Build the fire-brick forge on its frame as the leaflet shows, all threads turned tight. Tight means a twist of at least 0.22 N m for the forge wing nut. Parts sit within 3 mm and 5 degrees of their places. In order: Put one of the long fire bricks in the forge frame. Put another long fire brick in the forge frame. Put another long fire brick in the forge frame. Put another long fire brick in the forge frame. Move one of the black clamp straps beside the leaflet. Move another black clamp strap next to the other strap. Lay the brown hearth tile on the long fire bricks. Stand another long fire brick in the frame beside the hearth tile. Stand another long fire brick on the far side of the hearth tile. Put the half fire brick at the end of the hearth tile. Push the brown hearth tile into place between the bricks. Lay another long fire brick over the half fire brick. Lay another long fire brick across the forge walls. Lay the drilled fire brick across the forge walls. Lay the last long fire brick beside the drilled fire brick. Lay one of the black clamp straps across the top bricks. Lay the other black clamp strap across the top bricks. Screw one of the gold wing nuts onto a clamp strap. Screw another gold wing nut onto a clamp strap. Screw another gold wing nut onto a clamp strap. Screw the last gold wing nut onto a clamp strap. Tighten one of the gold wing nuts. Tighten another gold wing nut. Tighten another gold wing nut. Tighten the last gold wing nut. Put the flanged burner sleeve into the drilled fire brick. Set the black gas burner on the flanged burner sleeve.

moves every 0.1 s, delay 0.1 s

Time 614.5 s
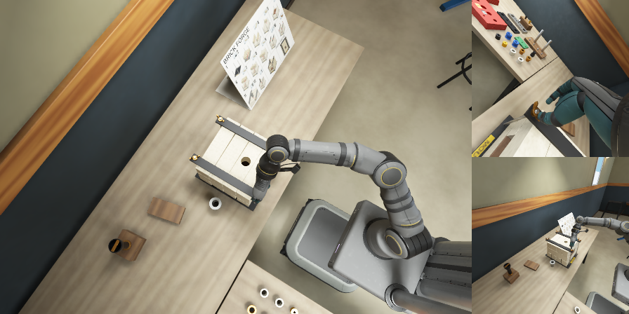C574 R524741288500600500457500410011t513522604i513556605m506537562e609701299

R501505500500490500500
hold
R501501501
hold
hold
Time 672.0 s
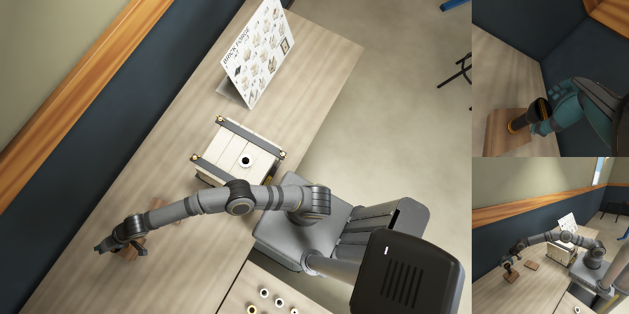C574 R400762247483598494408482465064t513501605i518578606m504578605e506713282

Rt500504500i500496500m500495500
Rt500504500i500496500m500495500
Rt500504500i500496500m500495500
Rt500504500i500496500m500495500
Rt500504500i500496500m500495500
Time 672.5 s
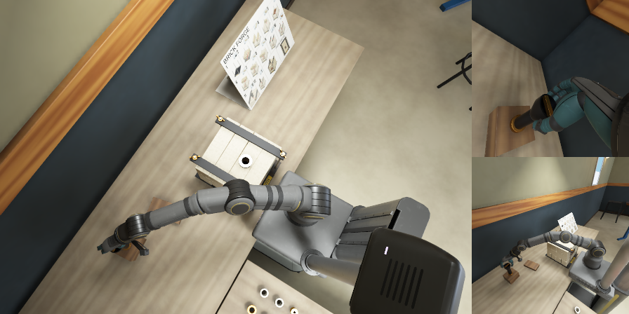C574 R400766247483598494408482465051t513507605i518572606m504570605e506714283

Rt500504500i500496500m500495500
Rt500504500i500496500m499500500
Rt500499500i500495500m500501500
Rt500500499i500500499m500499500
Rt500511499i500493499m500494499
Rt501524496i499487498m500491498
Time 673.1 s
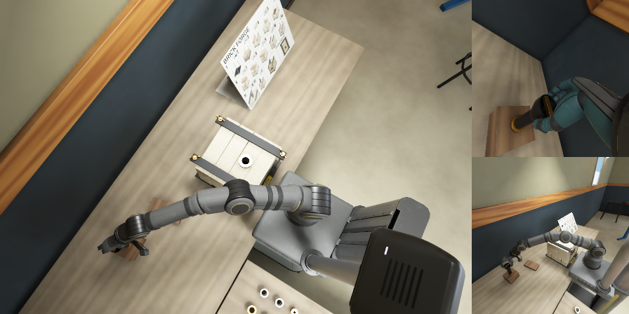C574 R400766247483598494408482465046t513509605i518567605m503568606e506714282

R501496501t502531493i499481496m500489497
R500492501
R500484501t503530492i499480496m501487497
R500476501
R501469501
R501464501
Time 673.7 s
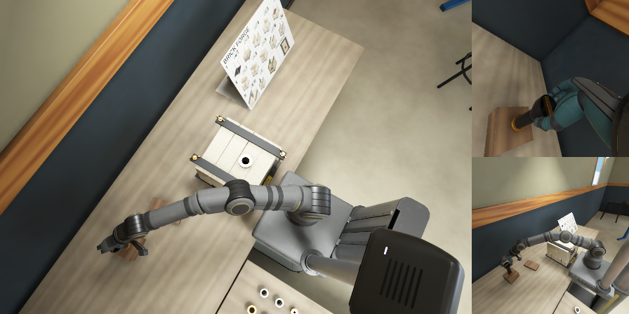C574 R400763247484598494408483465041t513512605i517565605m503565605e506713282

R501461501
R501460501
R506458503
R516454508500502500500
R530452516500504501500
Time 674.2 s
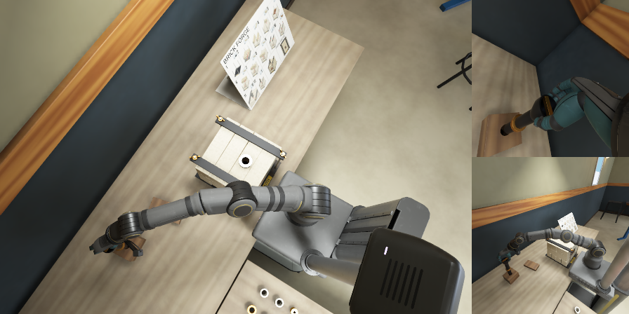C574 R400749247484598494408483465041t513512605i517565605m503565606e507711281

R544455523501506501500t501531491
R554461528501506502500
R559466532501505501500
R560469534501504501500
R560471536500502501500
